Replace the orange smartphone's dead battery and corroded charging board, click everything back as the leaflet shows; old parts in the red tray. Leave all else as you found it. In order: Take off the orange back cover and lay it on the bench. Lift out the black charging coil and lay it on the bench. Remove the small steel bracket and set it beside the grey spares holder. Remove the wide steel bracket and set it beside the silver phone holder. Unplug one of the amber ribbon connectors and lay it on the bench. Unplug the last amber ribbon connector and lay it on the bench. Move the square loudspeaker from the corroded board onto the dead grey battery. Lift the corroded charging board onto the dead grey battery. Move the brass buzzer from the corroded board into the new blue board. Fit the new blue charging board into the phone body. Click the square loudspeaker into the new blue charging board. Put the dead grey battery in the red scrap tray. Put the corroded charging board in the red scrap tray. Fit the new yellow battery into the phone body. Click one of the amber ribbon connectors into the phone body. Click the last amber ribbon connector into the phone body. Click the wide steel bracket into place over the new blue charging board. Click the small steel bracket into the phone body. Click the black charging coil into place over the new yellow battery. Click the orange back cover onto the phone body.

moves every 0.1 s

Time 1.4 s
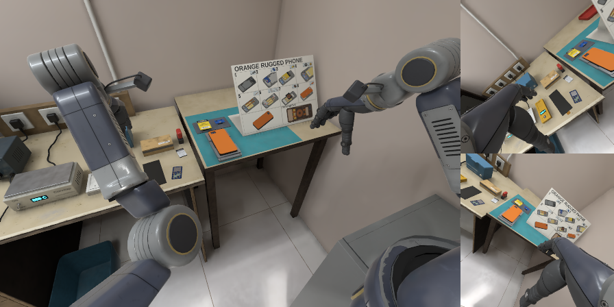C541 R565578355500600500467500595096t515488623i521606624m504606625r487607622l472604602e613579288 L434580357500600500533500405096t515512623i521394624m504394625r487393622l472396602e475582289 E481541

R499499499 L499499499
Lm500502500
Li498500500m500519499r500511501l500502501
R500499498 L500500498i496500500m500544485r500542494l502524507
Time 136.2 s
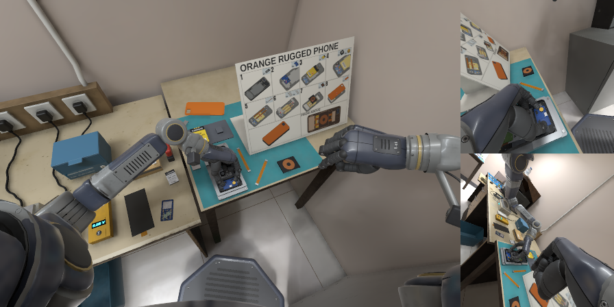C556 R553596306463589527412457521000t521544580i517548624m506543574r490540566l478539560e623586223 L500645321517591462408502462016t516475624i515432625m507457568r490458560l478460555e410613281 E506556

L499500499t499498500i500502500m500500502r500500502l501500502
L499499499t499501500i500499500m500499504l501501503
L499497499t499502500i500497500m500499504r500500502l501502503
L500495499r499500502l500501503
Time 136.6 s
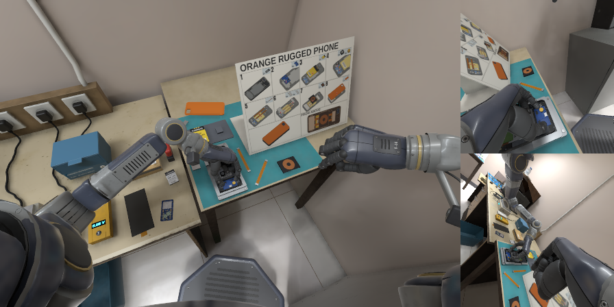C556 R553596306463589527412457521000t521544580i517548624m506543574r490540566l478539560e623586223 L500644320517591462408502462018t515476624i515430625m507456572r490459562l479462558e410613281 E506556

L500493499m499500502
Lm499500502r500500502
L499497499r500500502
Lm500500501
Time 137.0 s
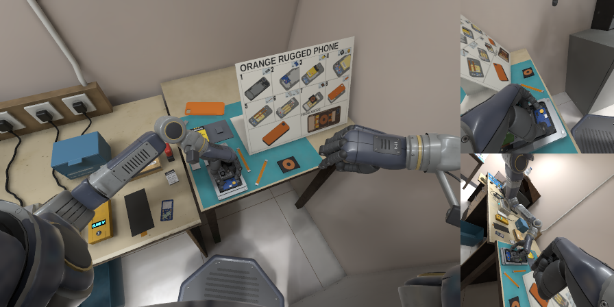C556 R553596306463589527412457521000t521544580i517548624m506543574r490540566l478539560e623586223 L500642320518591462408502462020t515477624i515429626m506456574r490459565l479461559e410612282 E506556

Lr500501501
Lr500501501
L499499500t500496500i500504500
L497494504t500488500i500512500
L494490509t500488500i500512500
L489493518499501503500t500497499i500504499
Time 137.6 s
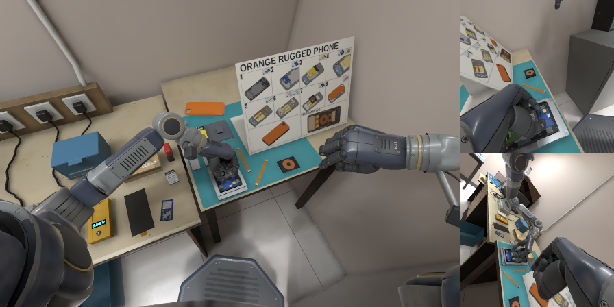C556 R553596306463589527412457521000t521544580i517548624m506543574r490540566l478539560e623586223 L499640323517591462408502462006t515468625i515438626m506456574r490460566l479461559e409611283 E506556

L485497525498501505500t501488496i502512496m500500499r500500499l500499499e499482523
L487500522498501503500t500499500i500503500m500500501r500500501l500499500
L491502513499501501500t501489497i502512497m500501499r500500499l500499499
L495501505t502484494i503516493m500500497r500500497l501500497
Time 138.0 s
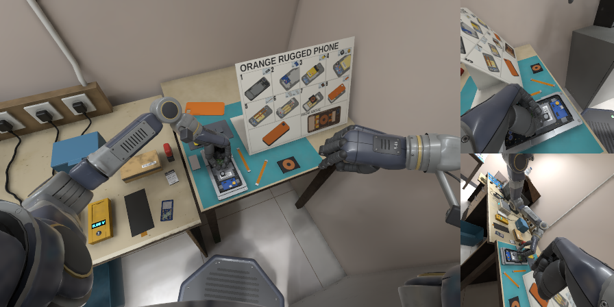C556 R553596306463589527412457521000t521544580i517548624m506543574r490540566l478539560e623586222 L494640331512590459407496463000t515462623i516445624m506456574r490460566l478460559e409606290 E506556

Lt500502501i500497501m500500501r500500501l501500501
Lt499503501i499497501m500500501r500500501l501500500
Lt500503501m500500499r500500499l500500499
Lt500500501m500500501r500500501l500500501
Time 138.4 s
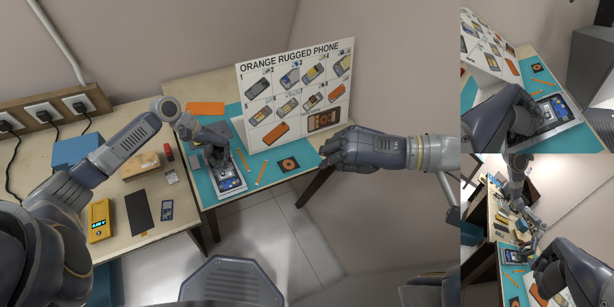C556 R553596306463589527412457521000t521544580i517548624m506543574r490540566l478539560e623586223 L493640332512590459407496463000t515462623i516446624m506456573r490460565l479460558e409606290 E506556

L500500499t501491497i501508497m500500498r500500499l500500499
L500501499t502483494i503515494m500500497r500500497l500499498
L501501499t499503501i499496502m500500501r500500501l500500501
Li499494502m500500502
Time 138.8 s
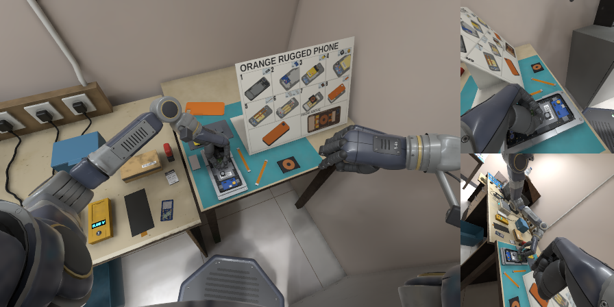C556 R553596306463589527412457521000t521544580i517548624m506543574r490540566l478539560e623586223 L494640332512590459407496463000t515460623i517447624m506456572r490460564l479460558e410606290 E506556

Lt499505502i498494502m500500503r500500502l500500502
Lr500500501l500500501
Li500499500
L501500496500501500500
L503500491500503500500
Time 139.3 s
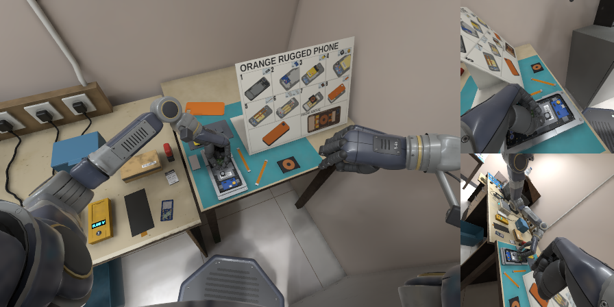C556 R553596306463589527412457521000t521544580i517548624m506543574r490540566l478539560e623586223 L494640331512590459407496464000t515464625i516443625m506456574r490460566l478461559e410606290 E506556

L504502489500504500500
L503505491500504500500
L502505495
hold
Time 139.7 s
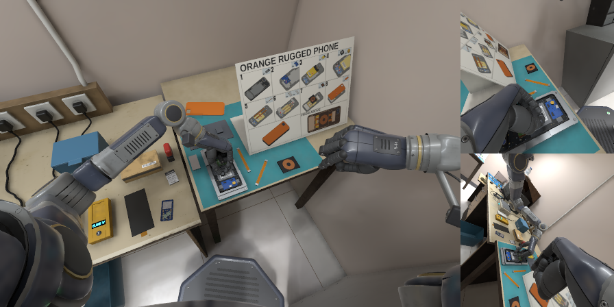C556 R553596306463589527412457521000t521544580i517548624m506543574r490540566l478539560e623586223 L495642328510590458405496469000t515464625i516443625m506456574r490460566l478461559e410607290 E506556

hold
L499499499
hold
L499500499
L499501499
L499502499
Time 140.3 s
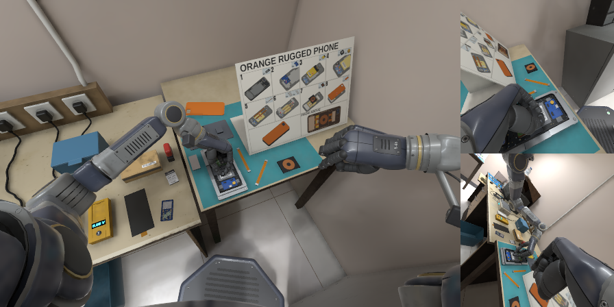C556 R553596306463589527412457521000t521544580i517548624m506543574r490540566l478539560e623586223 L495643328510590458405496469000t515464625i516443625m506456574r490460566l478461559e410607290 E506556

L499502499
L500502499
L500503499
hold
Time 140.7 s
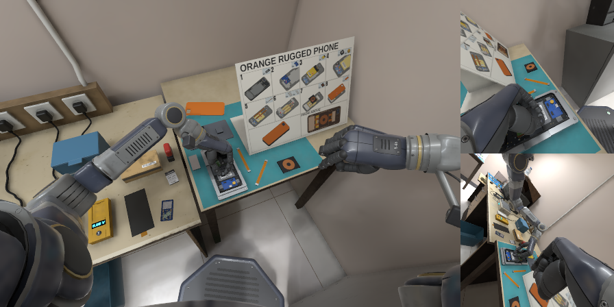C556 R553596306463589527412457521000t521544580i517548624m506543574r490540566l478539560e623586223 L495644328510590458405496469000t515464625i516443625m506456574r490460566l478461559e411608289 E506556

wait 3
Lt500494499i499499500
hold
Lt500494500
Lt500495500
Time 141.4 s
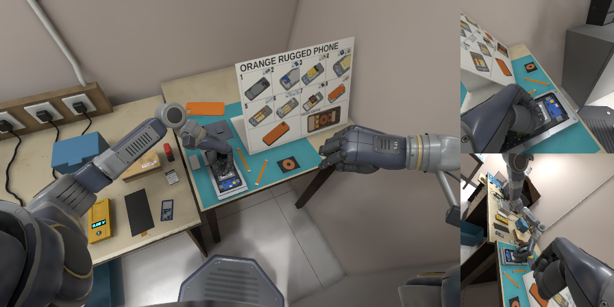C556 R553596306463589527412457521000t521544580i517548624m506543574r490540566l478539560e623586223 L495644328510590458405496469000t515461625i516441625m506456574r490460566l478461559e411608289 E506556

Lt500493497i501507498r500500499
Lt500491496i501510497m500500498r500499498l501500498
Lt500491496i502510497m500500497r500500497
Lt500491497i501509497m500500497r500500497l501500497
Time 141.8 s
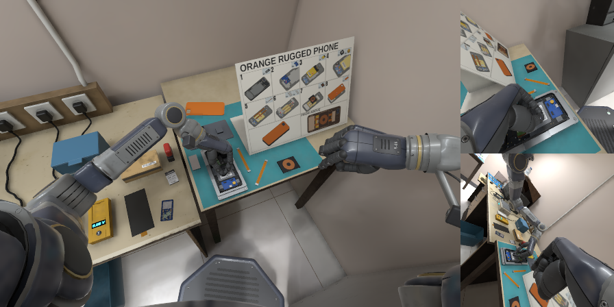C556 R553596306463589527412457521000t521544580i517548624m506543574r490540566l478539560e623586223 L495643328510590458405496469000t516458624i516445625m506456572r490460564l479461558e411608289 E506556

Lt500490497i501509497m500500497r500500497
Lt500489496i502510496m500500497r500500497l500500498
Lt500488496i502512496m500500497l500500498
Lt500487495i502513495m500500497r500499498
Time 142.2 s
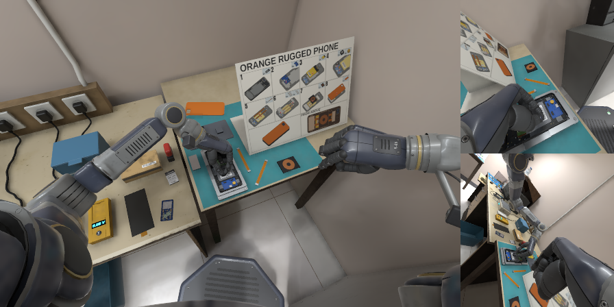C556 R553596306463589527412457521000t521544580i517548624m506543574r490540566l478539560e623586223 L495643328510590458405496468000t516458624i516445625m506456568r490460561l479460555e411608289 E506556

Lt500486494m500500497r500499498l500499498
Lt501484494i503514494m500500497
Lt501483493i503516493r499499498l500499498
hold
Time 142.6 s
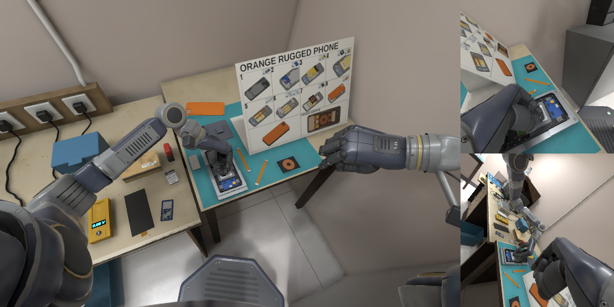C556 R553596306463589527412457521000t521544580i517548624m506543574r490540566l478539560e623586223 L495643328510590458405496468000t516458624i517445625m506456565r490459559l479459553e411608289 E506556

L499500499t501482492i502518492m500499498r500499498l500499498
L499499499t501481491r500499498
L499498499
L499496499t501486494i502513494m500500499r500499499
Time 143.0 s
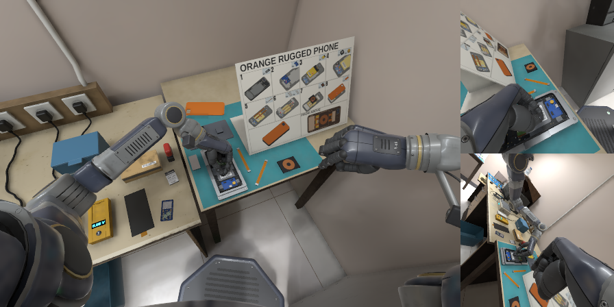C556 R553596306463589527412457521000t521544580i517548624m506543574r490540566l478539560e623586223 L495643328510590458405496469000t515457624i516445625m506455564r490458557l478458551e411607289 E506556

L499495499t501493497i501508497m500500499r500499499
L500496499
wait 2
L499499499
hold
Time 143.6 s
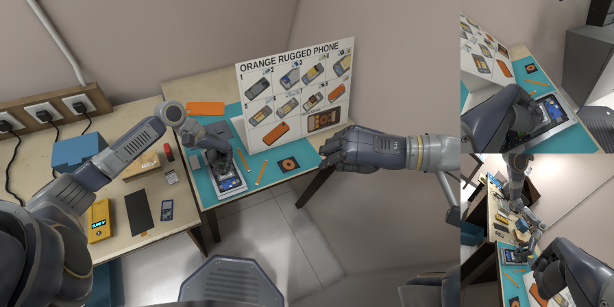C556 R553596306463589527412457521000t521544580i517548624m506543574r490540566l478539560e623586223 L495642328510590458405496469000t515458624i516445625m506455563r490457556l478458551e410607290 E506556

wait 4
L499499499
hold
hold
hold
L501500492500497500500
L503500483500494500500e494505487
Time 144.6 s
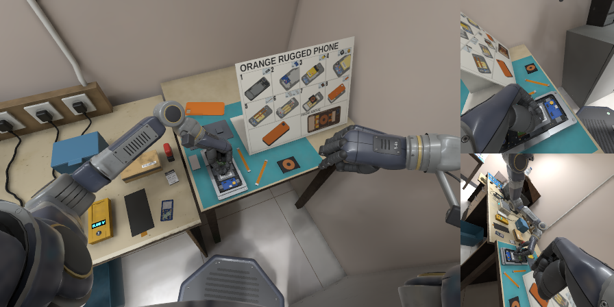C556 R553596306463589527412457521000t521544580i517548624m506543574r490540566l478539560e623586222 L495642327511590459406496467000t515458624i516445625m506455563r490457556l478458551e410608288 E506556

L504500477501493500500
L504500476501493500500
L503501482500494500500t501491497
L501503490t501489496i502510496
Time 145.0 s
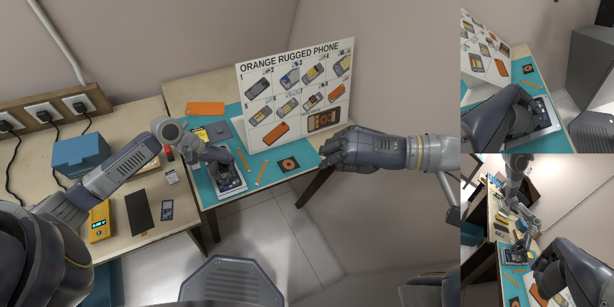C556 R553596306463589527412457521000t521544580i517548624m506543574r490540566l478539560e623586223 L497642319514591460409496458000t515458624i516445625m506455563r490457556l478458551e408611280 E506556

L500503497t501491497i501508497
L500503499t501492497i501507497
L499502500
L499501500500499500500
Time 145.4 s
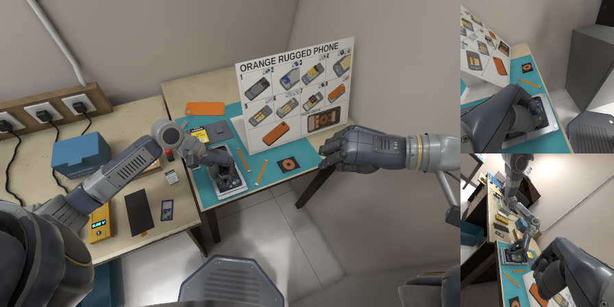C556 R553596306463589527412457521000t521544580i517548624m506543574r490540566l478539560e623586223 L497643317515591460410496457000t515458624i516445625m506455563r490457556l478458551e408612279 E506556

L499500500500497500500
L500499499500496500500
L500499498500497500500
L500500498
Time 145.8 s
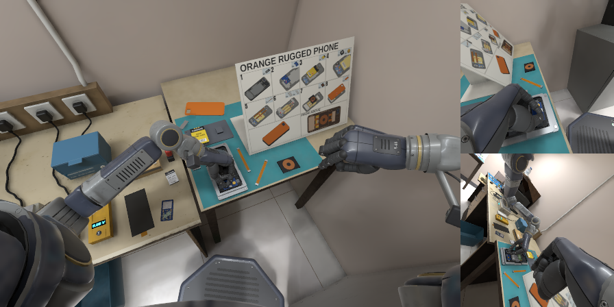C556 R553596306463589527412457521000t521544580i517548624m506543574r490540566l478539560e623586223 L498643317517590461412496453000t515458624i516445625m506455563r490457556l478458551e408613278 E506556

L500500498500502500500
L500500498500505500500
L499499499501506500500
L499499500500506500500
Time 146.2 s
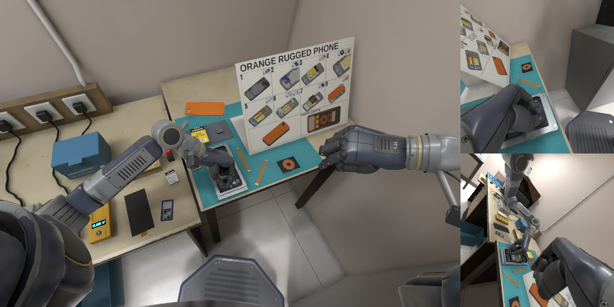C556 R553596306463589527412457521000t521544580i517548624m506543574r490540566l478539560e623586223 L498643317514591460409496458000t515458624i516445625m506455563r490457556l478458551e408612279 E506556

hold
L499500500
L499500500500498500500
L499499499501495500500
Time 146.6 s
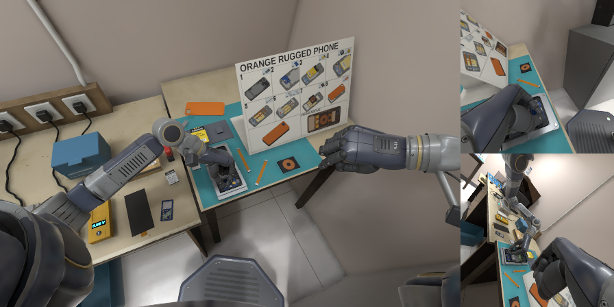C556 R553596306463589527412457521000t521544580i517548624m506543574r490540566l478539560e623586223 L497644317513590460409496460000t515458624i516445625m506455563r490457556l478458551e408612280 E506556

hold
L500500499
hold
hold
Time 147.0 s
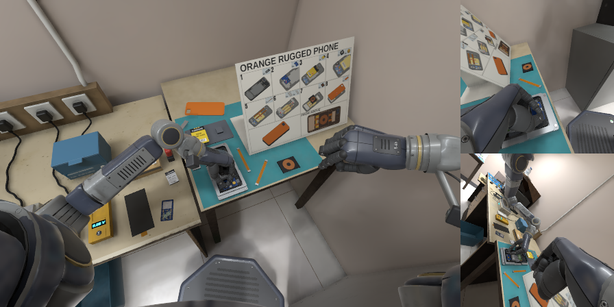C556 R553596306463589527412457521000t521544580i517548624m506543574r490540566l478539560e623586223 L497644317515591461410496457000t515458624i516445625m506455563r490457556l478458551e408612279 E506556

L500499499
L499498499t501496499i501504499m500500502r500501502l500501501
L499497499t500503500i500499500m500503505r500501504l501502503
L499496500t500508501i499495501m500501507r500503507l501502507
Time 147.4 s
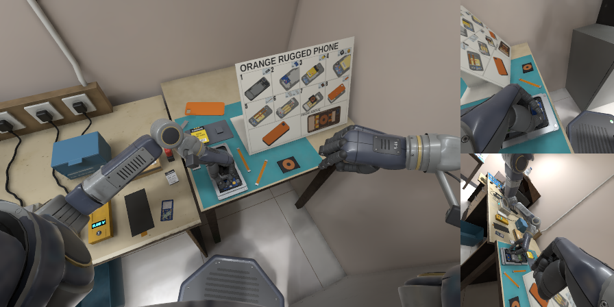C556 R553596306463589527412457521000t521544580i517548624m506543574r490540566l478539560e623586223 L497643317515591461410496457000t515459624i517445625m506456566r490458559l479460553e408612279 E506556

L498495503500502500500t500509501i499494501m500501509r500502508
L497494507500503500500i499496501
L497496509500504500500t500503500r500500502l500500502
L497498509500505500500m500500502r500500501
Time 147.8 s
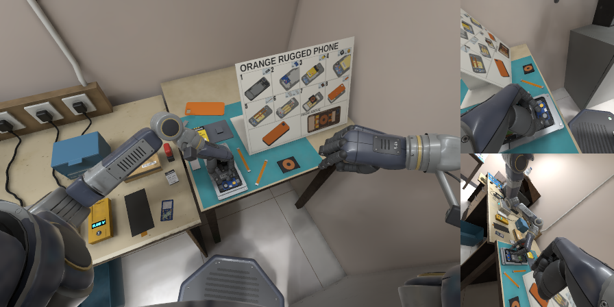C556 R553596306463589527412457521000t521544580i517548624m506543574r490540566l478539560e623586223 L496641321513591460408496461004t515467624i515440626m507457574r490460565l479461559e408610283 E506556

L498498506l500500501
hold
hold
L499496504500500499500t500504500i500496499
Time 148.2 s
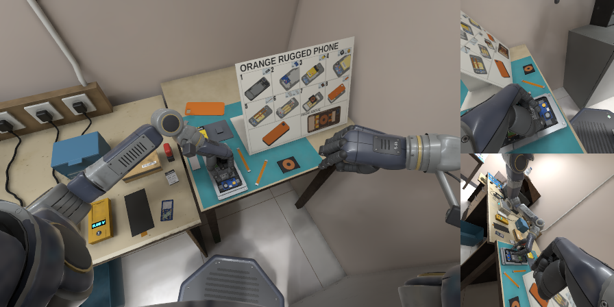C556 R553596306463589527412457521000t521544580i517548624m506543574r490540566l478539560e623586223 L496641322512591460407496463004t515467624i515440626m507457574r490460566l479461559e408609285 E506556

L498494511500500498500t500512500i500488499e500493509
L497496519501500497500t500514500i500486500
L497500524502500496500
L498504519
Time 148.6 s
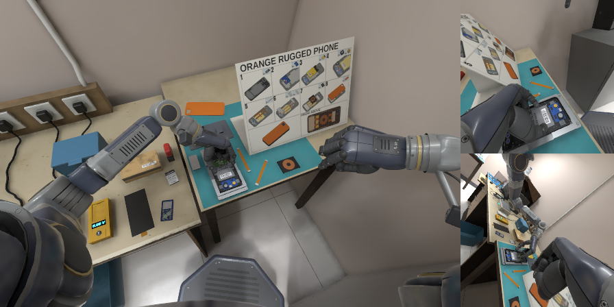C556 R553596306463589527412457521000t521544580i517548624m506543574r490540566l478539560e623586223 L495640331516591461407501463024t515480624i516426626m507457575r490460566l479461559e409607288 E506556

L498506510
L499504503
hold
hold
hold
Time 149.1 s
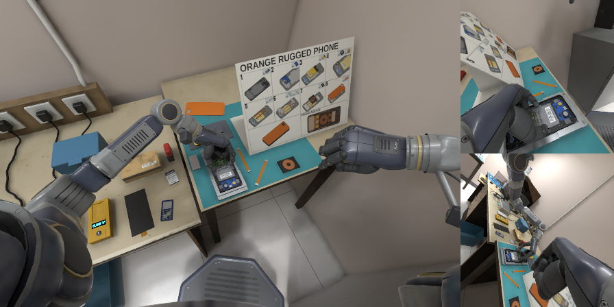C556 R553596306463589527412457521000t521544580i517548624m506543574r490540566l478539560e623586223 L495641333516591461407501463025t515482624i515426626m507457575r490460566l479461559e410607289 E506556

L500504499
L501508499
L501507499
L500504499
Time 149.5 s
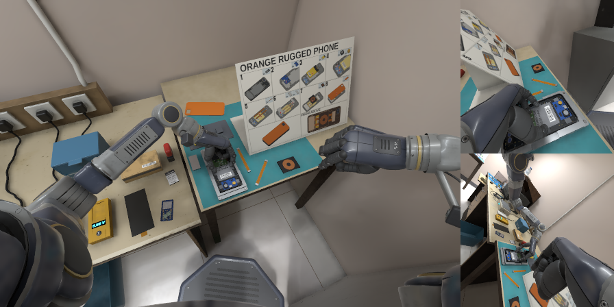C556 R553596306463589527412457521000t521544580i517548624m506543574r490540566l478539560e623586223 L496644332516591461407501463025t515482624i515426626m507457575r490460566l479461559e411608288 E506556

L499503499
L499502499
hold
L499501499i499499500
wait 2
Lt500495500i500505500
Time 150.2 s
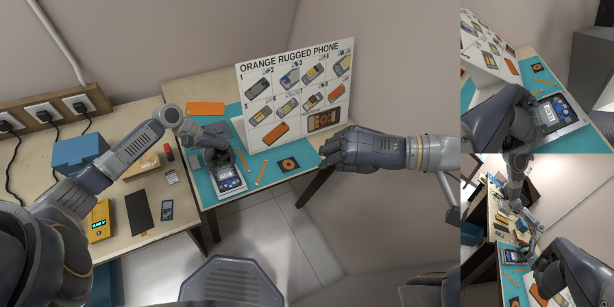C556 R553596306463589527412457521000t521544580i517548624m506543574r490540566l478539560e623586223 L495645332516591461407501463025t515481624i515425626m507457575r490460566l479461559e411609288 E506556

hold
Li500506500
L499502499t499496500i500506500
Lt499498500i500504499m500500499
Lt500495499i501507498m500500497r500499498l500500498
Lr500500497
L499502499m500500497l501500497
Li500507499m500500497r500500497
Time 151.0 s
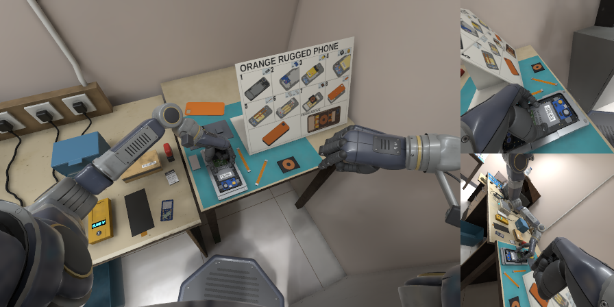C556 R553596306463589527412457521000t521544580i517548624m506543574r490540566l478539560e623586223 L495645333516591461407501463022t516479624i516428625m507457572r490460563l479461557e411609288 E506556

Lt499494499m500500497r500500497l501499498
hold
Lm500500497r500499498l500500498
Lt500491498i501510498m500500497r500499498l500500498
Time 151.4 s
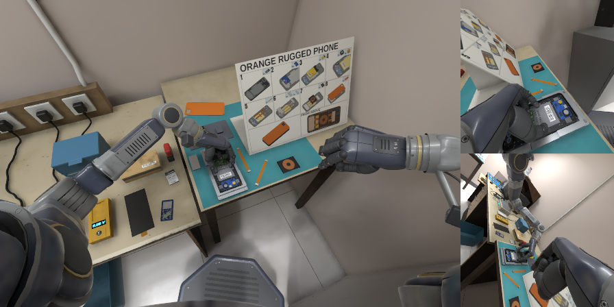C556 R553596306463589527412457521000t521544580i517548624m506543574r490540566l478539560e623586223 L496645333516591461407501463022t516479624i515428625m507456568r490459560l479460555e411609288 E506556

Lt500490498i501511498m500500497r500499498l500500498
Lm500500497r499499497l500499498
L499501499l500499498
Lm500499498
Lr500499498l500499499
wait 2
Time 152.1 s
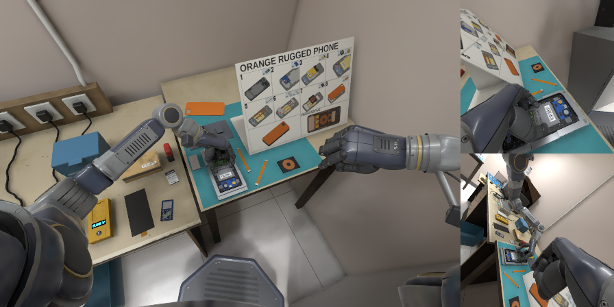C556 R553596306463589527412457521000t521544580i517548624m506543574r490540566l478539560e623586223 L496644333516591461407501463022t516479624i515428626m507455563r490458556l478458551e411609288 E506556

L499500499
L499499499
L499498499
L499497499t500493499i501508498r500499500
L499495500t500496500i501505499m500500501r500500501
L499492500m500500502r500500502l501501502
